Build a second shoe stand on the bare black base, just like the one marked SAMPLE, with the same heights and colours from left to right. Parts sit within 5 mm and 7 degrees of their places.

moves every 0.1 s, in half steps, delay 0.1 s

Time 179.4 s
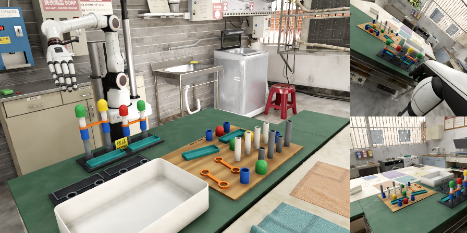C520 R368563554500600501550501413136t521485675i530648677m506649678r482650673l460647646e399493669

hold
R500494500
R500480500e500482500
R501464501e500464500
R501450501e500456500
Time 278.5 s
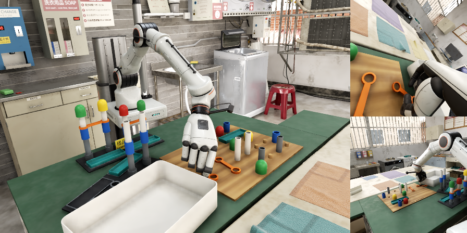C520 R514620430482598494502494400011t524543654i525590657m509562605r486557594l470555585e468509543

hold
hold
R499510501
R497522500
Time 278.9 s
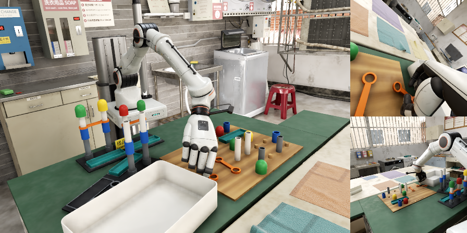C520 R514621430483598493502494400011t524543654i525590657m509562605r486557594l470555585e468510543

R497528500
R499522501
R499512501
hold
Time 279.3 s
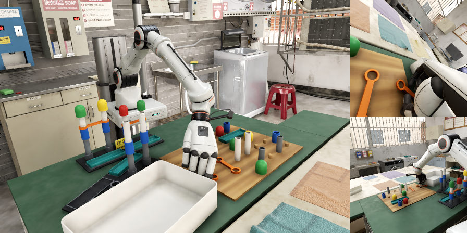C520 R514625430483598493502493400011t524543654i525590657m509562605r486557594l470555585e469512542

hold
Rt501506501i501494500
Ri501490500
R497506503501500501500i501495500
Ri500495500
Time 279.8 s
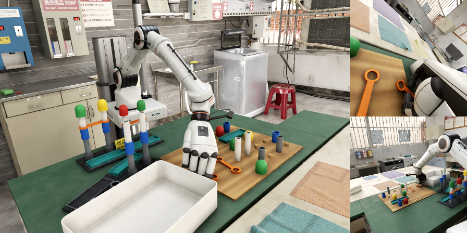C520 R514625430483598493502494400003t524548654i526583657m509562605r486557594l470555585e469512542

Rt500502500i500496500
Rt500502500
Rt500503500
Rt500499500i500499500
Rt501503498i501496498m500500499r500500498l500500499
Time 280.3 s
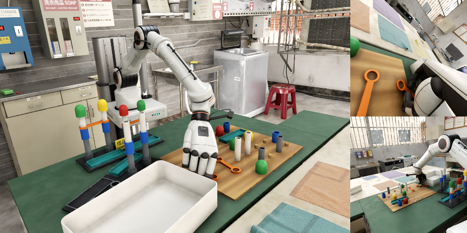C520 R514625430483598493502494400000t524550655i526582657m509562605r486557594l470555585e469512542

Rm500500496r500500496l500501497
R496492504m500500496r500500496l500500496
R496464504500498500500t500502500m500500496r500500496l500501497
R493430505500496500500i500497499m500500497r500501497l500501497
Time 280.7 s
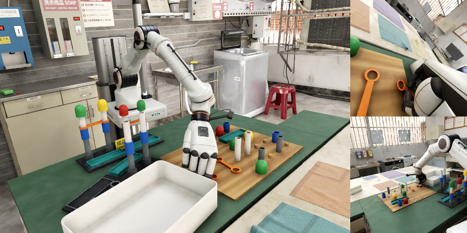C520 R514624430482598494502494400000t525550654i526581656m509562601r486557590l470556581e468510543

R485404508500494500500t500504499i500496499m500500497r500501497
R474398511500490500500m500500497r500501497l501500498
R462394514500484500500t501506497i501495498m500501497r500501497l501500498
R453402519503478500500t501507497m500501497r499501497l500501498
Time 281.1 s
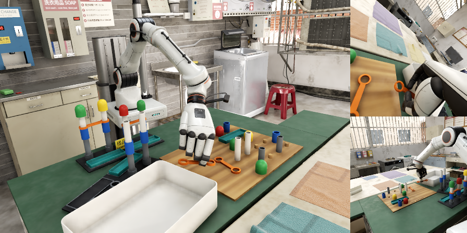C520 R511604432483598492509493401000t524550654i526580656m509562597r486558586l470557578e460498551

R446408524503472500500i501494497m500501497r499501497l500501498
R439420525500468500500t501508497i501493497m500500497l500501498
R439436525501468499500m500500497r500501498
R443448524503468500500t501509496i501492496r500501498l501501498
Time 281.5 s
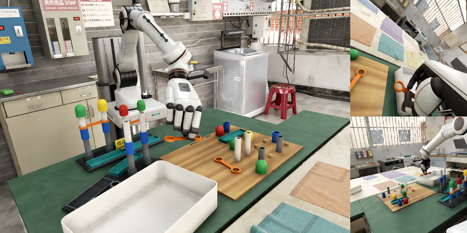C520 R499586437485598488530493405000t524551655i526580657m509563593r486559583l469558575e447487562

R450458519503470500500t501510496i502491496m500501498r500501497
R454464518503470500500t501509496i502492496m500501498l500501498
R454470518501472499500r500501498
R456472519501472499500t501508496i501493496m500500499
